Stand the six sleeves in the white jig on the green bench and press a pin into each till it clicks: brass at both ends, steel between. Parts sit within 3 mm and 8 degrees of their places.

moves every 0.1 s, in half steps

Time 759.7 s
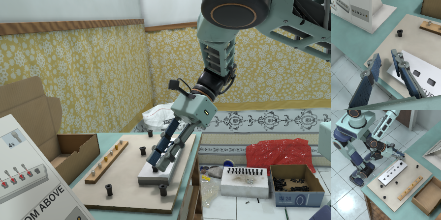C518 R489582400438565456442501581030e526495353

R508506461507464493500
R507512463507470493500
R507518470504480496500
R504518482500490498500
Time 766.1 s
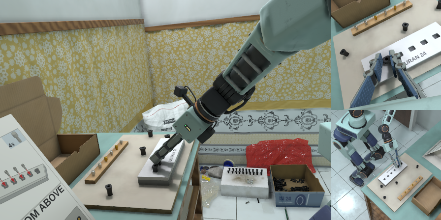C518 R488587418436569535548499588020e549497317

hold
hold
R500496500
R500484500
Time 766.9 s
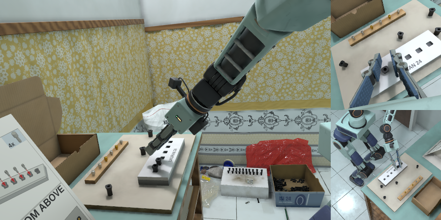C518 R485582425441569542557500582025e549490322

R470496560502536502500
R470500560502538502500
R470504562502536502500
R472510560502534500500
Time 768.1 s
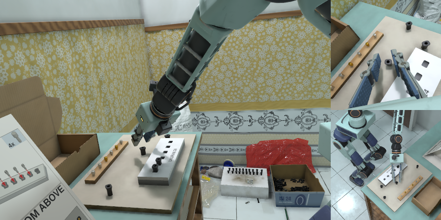C518 R475586447460567563585500553030e536488339

R500526500
R500520500502500500500
hold
R500504498
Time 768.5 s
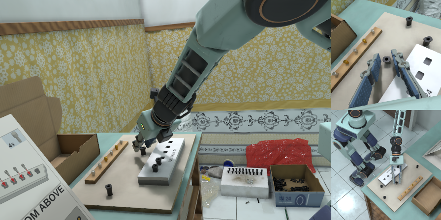C518 R474591447460566564584499553030e534494336

hold
R500500500500500500470
hold
hold
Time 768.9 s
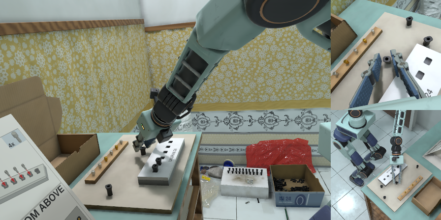C518 R474591447460566564585500553022e534495336

hold
hold
hold
R500498500
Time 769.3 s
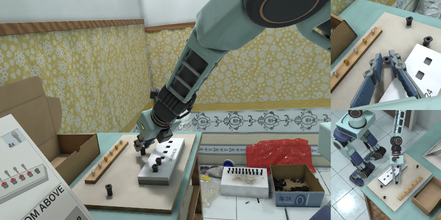C518 R475591447460566564585500553020e534495336

R500488500
R502474498500498500500
R504464496500486500500
R509460493500474498500
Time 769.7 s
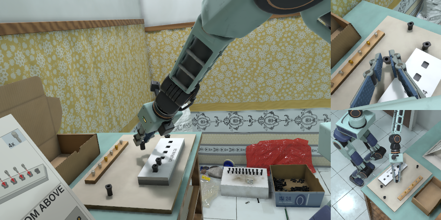C518 R475585446456566561581499559020e536491336

R513466485500466500500
R518472480500462500500
R518480478500460500500
R520486478500462500500
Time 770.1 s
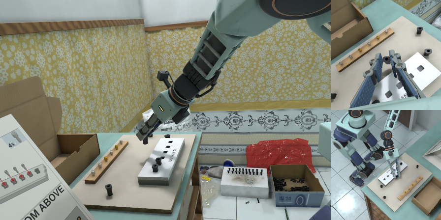C518 R478579442443567548564499577020e538493332

R520492478500462500500
R520496478500460500500
R520500478500460500500
R520502476498460500500
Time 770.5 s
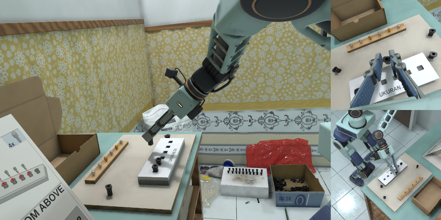C518 R483578437432567530539499592020e535493336

R520502474498460500500
R522504474500462500500
R525508472500464500500
R525512472498468500500e476508542
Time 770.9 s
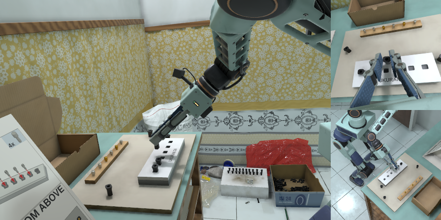C518 R489579430426567507509499600020e530492346

R518518478498478500500
R511522487500488500500
R505514494
hold
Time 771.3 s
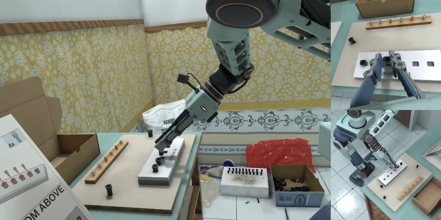C518 R491582428425567501501499600020e527495350

hold
hold
R500502500
R500504500498500498500
R502506500
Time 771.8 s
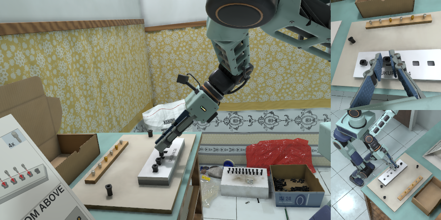C518 R491583428426567501501499600020e527495350

R502508500
R500512500
R500512500
R500512500
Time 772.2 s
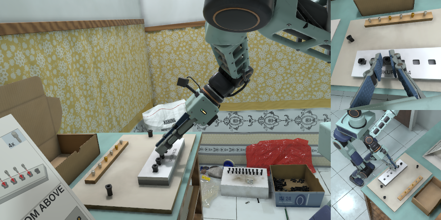C518 R491585428426567501501500600020e526496351

R500512500
R500510500
R500506500
R500504500
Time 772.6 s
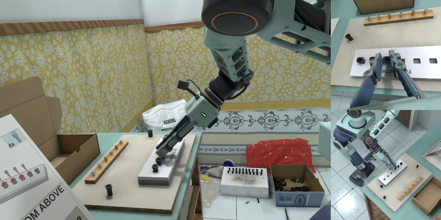C518 R491587428426567501501500600020e525497351

hold
hold
R500504500500500500510
R500504500500500500504
hold
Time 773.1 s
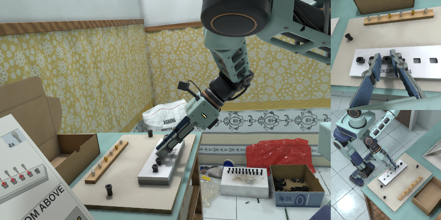C518 R491588428426567501501500600024e525498352

hold
R500496500
R498484500
R491474491500502500500
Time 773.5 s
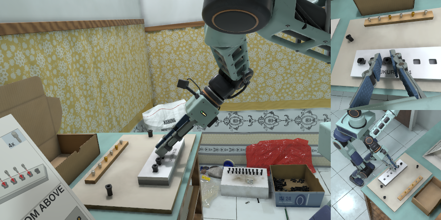C518 R491585428426567501501500600024e526497351

R469472469e529482448
R445478447500504498506
R428486433500508500500
R422494427500510500500
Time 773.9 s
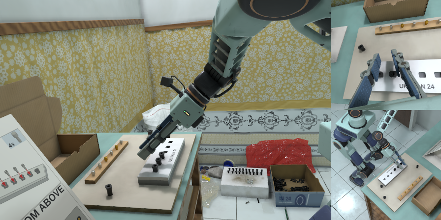C518 R478581416426568504505500600030e534493337

R421500424500510500500
R421504424500508500500e544510434
R428510431500506502500
R441518442500506502500
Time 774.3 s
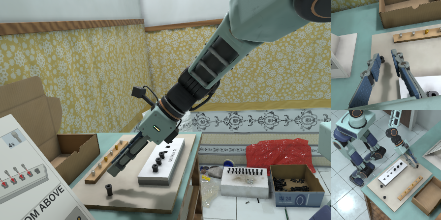C518 R462583401427568508510500599030e543494324

R463522464
R482522482
R494512495
hold
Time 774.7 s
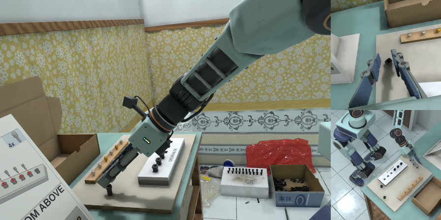C518 R458586397426567509512500599030e544498321

hold
hold
R500512502
R500522502
R500524502
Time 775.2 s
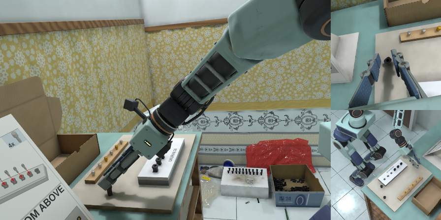C518 R458588398426567509512500599030e543499321

R500518500
R500510500
hold
hold
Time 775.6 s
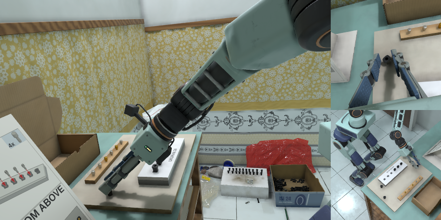C518 R458591398426567509512500599030e542502321

R500500500500500500470
hold
hold
hold
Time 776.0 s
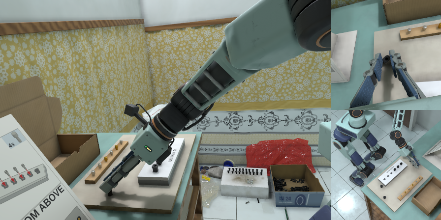C518 R458591398426567509512500599020e542502321

hold
hold
R500498500
R500490500
R502476502500502500500
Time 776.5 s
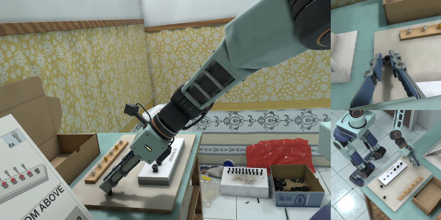C518 R458590398426567509512500599020e542501321

R511458511500508500500
R520442522500514500500
R538450542500522498500
R553466557500530498500
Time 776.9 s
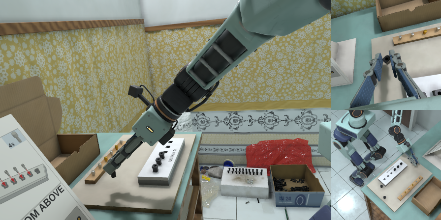C518 R463580403428567516522500598020e548491322

R558484564502534500500e521488490
R558494564502536500500e515498487
R555498561500536500500
R555500561500536500500
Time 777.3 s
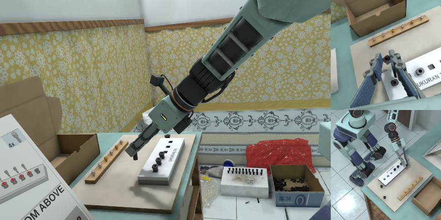C518 R475578416434567534546500589020e552488320

R560502566500536500500
R560504568502534500500
R556512563502528498500
R549518555500522498500
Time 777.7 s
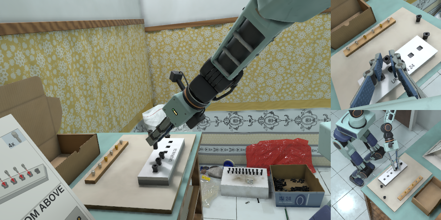C518 R488579430444567550566499575020e550489322

R533520535500512500500
R516520520500506500500
R505514507
hold
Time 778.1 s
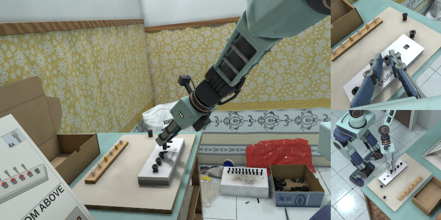C518 R493582435448567553571499571020e546493323

hold
hold
hold
R498502500
R498506500
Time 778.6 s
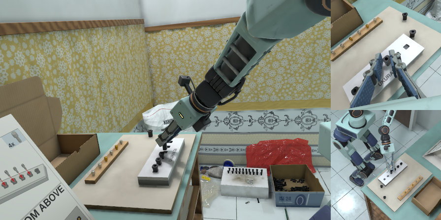C518 R493583435448567553571499571020e546493323

R500510500
R500512498500498500500
R500512498
R500512500
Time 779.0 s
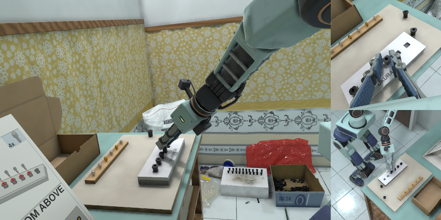C518 R493585435447567552570499571020e544496322

R500512500
R500508500
R500504500
R500502500
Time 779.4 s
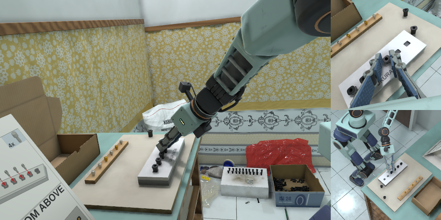C518 R493587435447567552570499571020e543498322

R500502500
hold
hold
R500500500500500500510
R500500500500500500505
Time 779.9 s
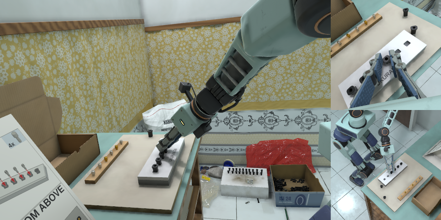C518 R493587435447567552570499571020e543498322

hold
hold
R500498500
R500488500
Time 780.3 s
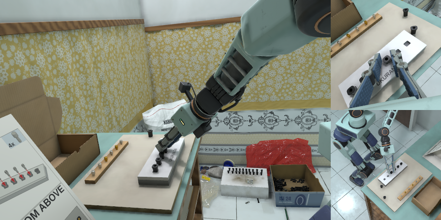C518 R493587435447567552570499572025e543498322

R501478506500502500500
R501474530500510500500
R501478554500520500505
R502486568500528500500
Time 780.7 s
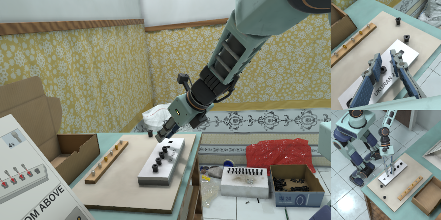C518 R493582443453567557577499564027e543492327

R504492571500532500500
R504498571500534500500
R502502570500534500500
R502508568500530500500
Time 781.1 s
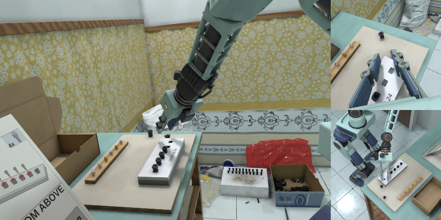C518 R494582459468567567590499543030e538485340

R502514562500524500500
R502518542500514500500
R502518520
R501510506
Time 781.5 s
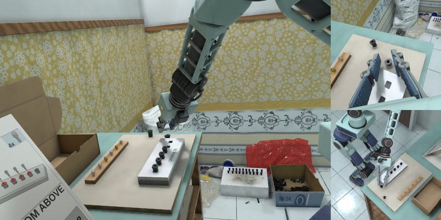C518 R494585467475567570594499535030e533486349

hold
hold
hold
R500512500
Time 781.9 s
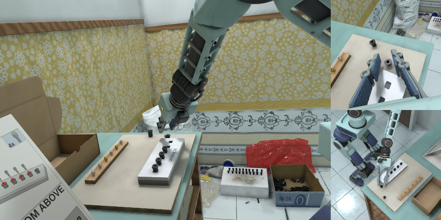C518 R494586467474567570594499535030e532486349

R500522500
R498524500
R498520500
R500512500
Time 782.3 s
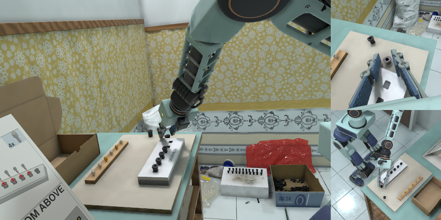C518 R494590467474567570594499535030e529492347

hold
hold
R500500498500500500470
hold
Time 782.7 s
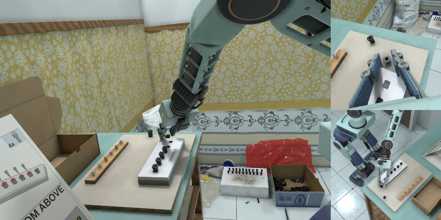C518 R494591467474567570594499535025e529493347

R500500500
hold
hold
hold
R500498500
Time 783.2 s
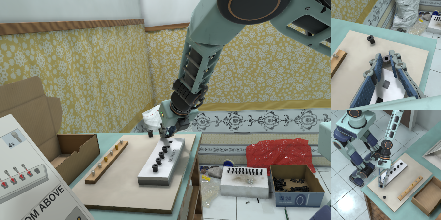C518 R494591467474567570594499535020e529493347

R500486500
R500472498500498500500
R501460492500486500500
R501454484500472500500
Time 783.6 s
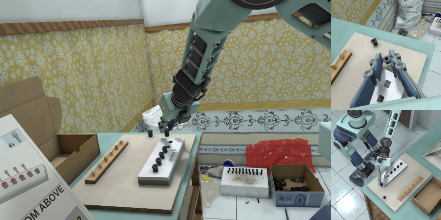C518 R494585466472567569592499539020e532488347

R502462474500464500500
R503472466500462500500
R502482462502462502500
R500490460502462502500
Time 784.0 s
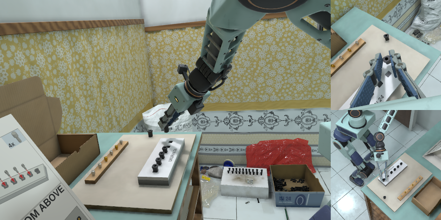C518 R495578458452567557576500565020e534490340

R500498458500462500500
R502502456500460500500
R502508456500462500500
R500512456500468500500
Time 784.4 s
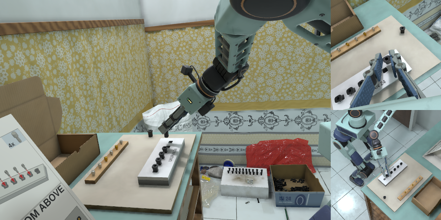C518 R495579448438567542555499584020e533493340

R501518468498480500500
R502522480498490500500
R501516492
hold
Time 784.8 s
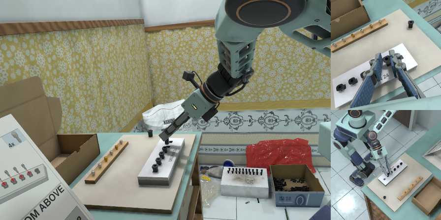C518 R495582444435567537549500587020e531495341

hold
R500500500
hold
R500502500
R500506500
R500508498
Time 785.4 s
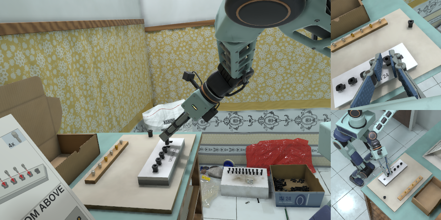C518 R495583444435567536549500587020e531495341

R500510498
R500512500
R500512502
R500512500
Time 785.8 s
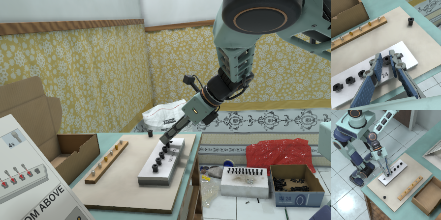C518 R495585444435567536549500587020e530497341

R500510498
R500508500
R500506500
hold
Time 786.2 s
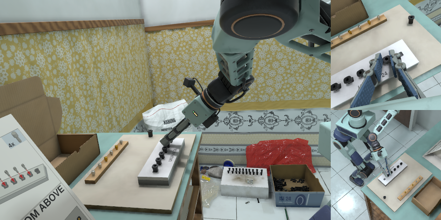C518 R495587444435567537549500587020e529499341

hold
R500502500500498498510
R500502500498498498505
hold
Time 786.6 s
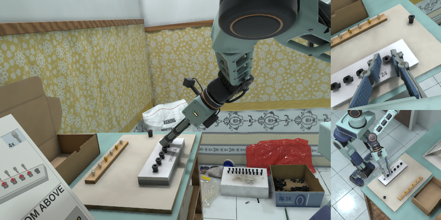C518 R495587444435568536548500588026e529499342

R500500500500500500500
R500496500
R500486500
R495474510500504500500
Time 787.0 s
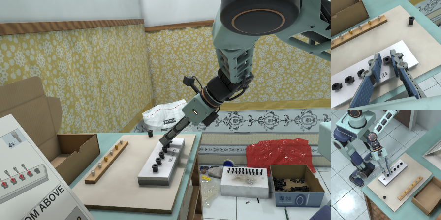C518 R495585445436567536549499587025e530497341

R485474535500514500500
R475478558500526502505
R472486568500534502500
R472494566502536500500e493504507
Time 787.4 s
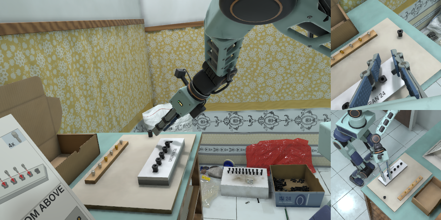C518 R491582455442567546562500578030e530494344

R472498564502538500500e493506509
R472502562502538500500
R474502562502538500500
R472504564502538500500
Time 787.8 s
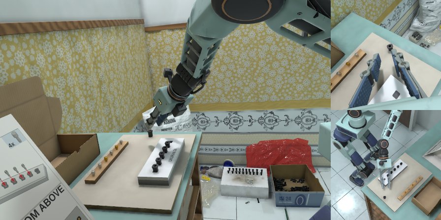C518 R484582470459566563583499556030e528493349

R470510567502534500500
R472514562502528502500e487486573
R482518543500516502500e482512541
R490518519500506500500e479532508
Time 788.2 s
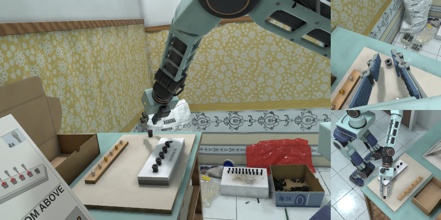C518 R479585482470566569591499541030e526490362

R497514506500502500500e486526495
hold
R500500500
hold
R500504500
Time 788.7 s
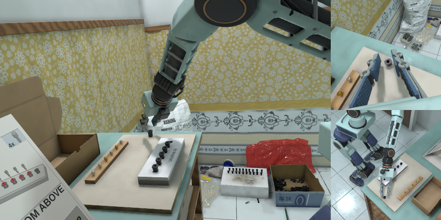C518 R479586482470566569591499540030e524493362

R500514500
R498522500
R498522500
R500518500
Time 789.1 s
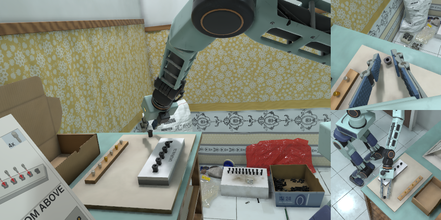C518 R479590482470566569591499540030e522498361

hold
hold
hold
R500502500500500500470
